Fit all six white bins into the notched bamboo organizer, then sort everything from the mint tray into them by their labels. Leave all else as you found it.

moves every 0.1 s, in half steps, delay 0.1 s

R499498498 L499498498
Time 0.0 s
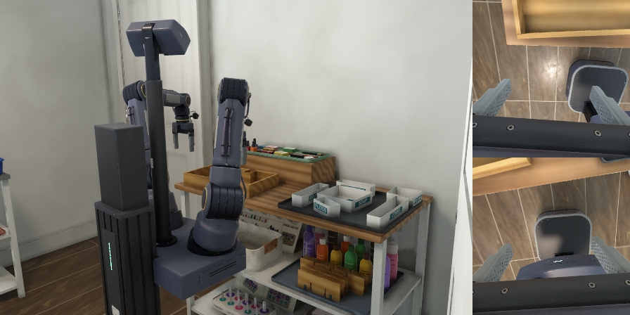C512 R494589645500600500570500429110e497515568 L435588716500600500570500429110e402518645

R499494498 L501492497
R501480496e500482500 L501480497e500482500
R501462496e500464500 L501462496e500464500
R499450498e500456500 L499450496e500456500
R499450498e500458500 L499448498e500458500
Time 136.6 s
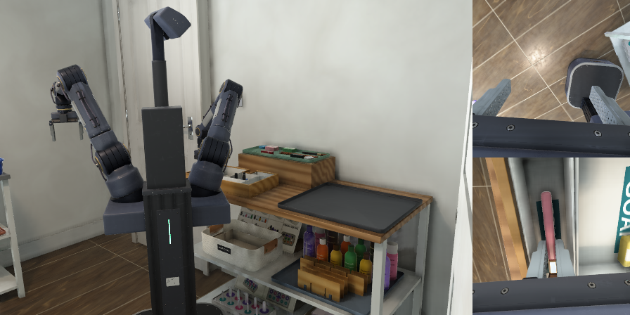C512 R456632757500600500578500438011e493520711 L302572706500600500598500519110e342502639

R501506498e499506504
R501500498e499502502
hold
hold
hold
hold
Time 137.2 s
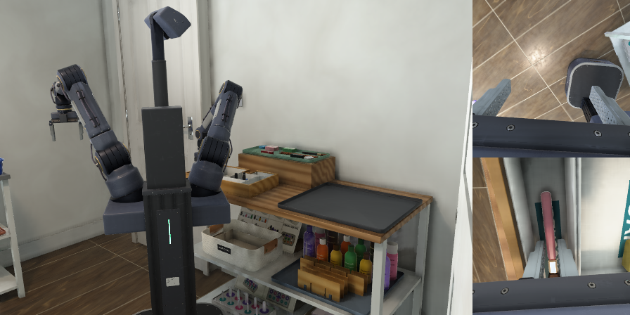C512 R456633757500600501578500438017e493521712 L302572706500600500598500519110e342501639

hold
hold
hold
R503498499
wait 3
R500476500
R501448498
R504416501
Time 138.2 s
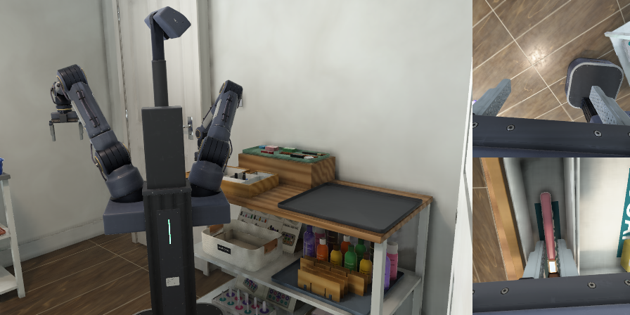C512 R456632757500600500578500438017e493521711 L302572706500600500598500519110e342501639

R512394503500500500540
R541398515500502500540
R572422528501502498540
R600448541502504497540
R613470546502506497540
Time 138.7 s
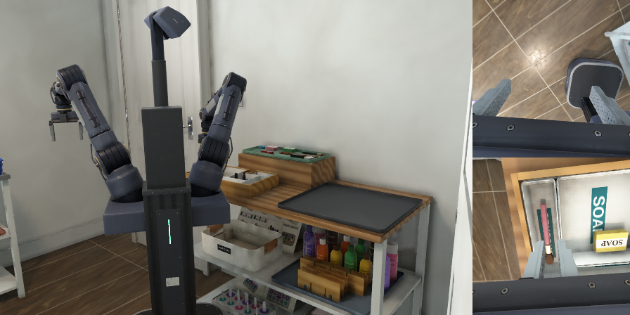C512 R464608760501600501578500437017e498512699 L302572706500600500598500519110e342501639

R618482546505506496540
R618482546505504496533e532516502
R615482544505504496500e531520508
R616482545505506496500e526522512
R613482546503506495500e524526518
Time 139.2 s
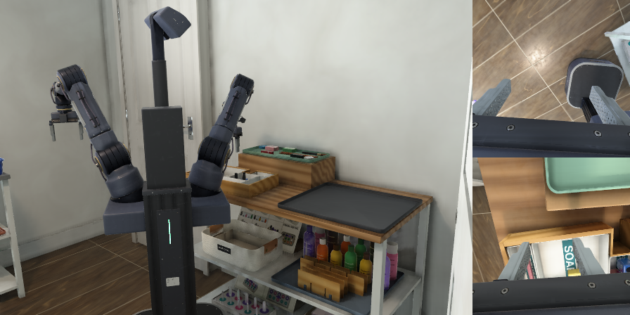C512 R496602773504600505575500434065e506515698 L302572706500600500598500519110e342501639

R615482547503506495500
R613482546505506496500
R615482544505506496500
R612482545505504496500
R610482544505504496500
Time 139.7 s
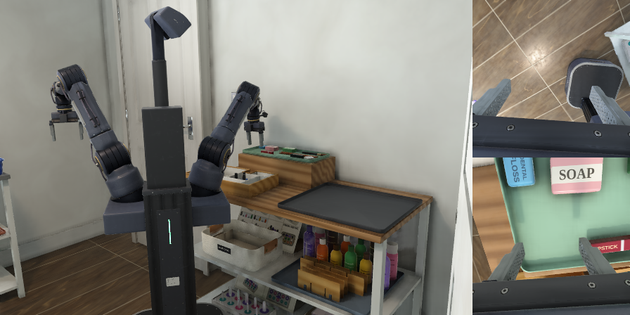C512 R527597786507599508571500430076e513524705 L302572706500600500598500519110e342501639

R587486535503504495500
R560488522
R528492511
hold
hold
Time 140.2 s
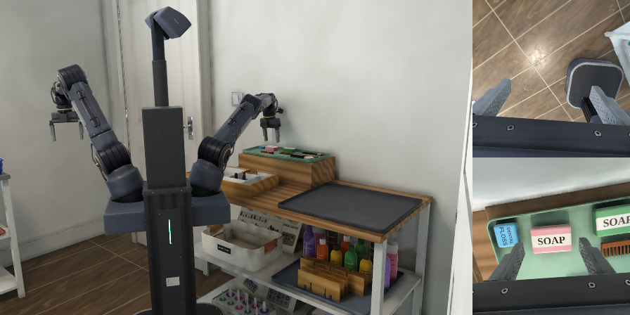C512 R547594794510599509569500428076e516538714 L303572706500600500598500519110e342501639

hold
hold
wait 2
R498496496
hold
hold
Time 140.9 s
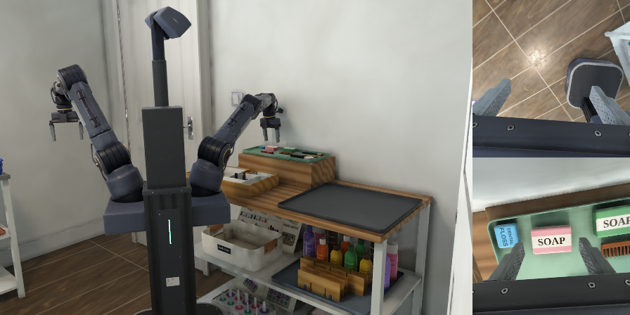C512 R547594794510599509569500428076e516537714 L302572706500600500598500519110e342501639

hold
R498524499502502501505
R499548497
R501552498500500500500
R501540498500500500478
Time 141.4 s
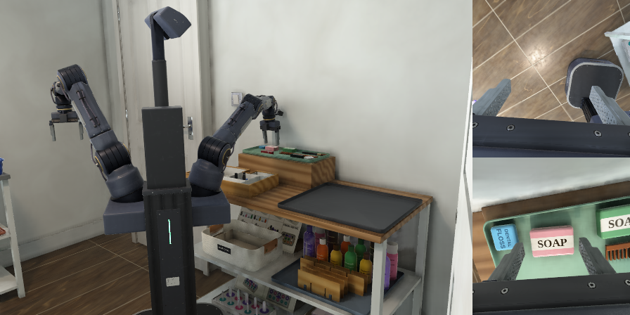C512 R547599794510599510569500427080e516537713 L302572706500600500598500519110e342501639

R499524497
R499510497
hold
hold
hold
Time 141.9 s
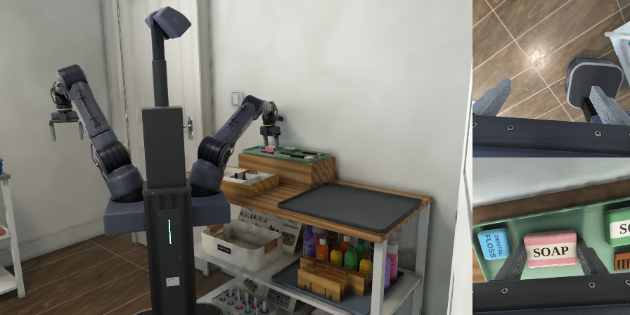C512 R547605794510599510569500427065e517539714 L302572706500600500598500519110e342501639

R499496497500500500491
R499486497
R499472497
R501464498
R501466498
R499478497
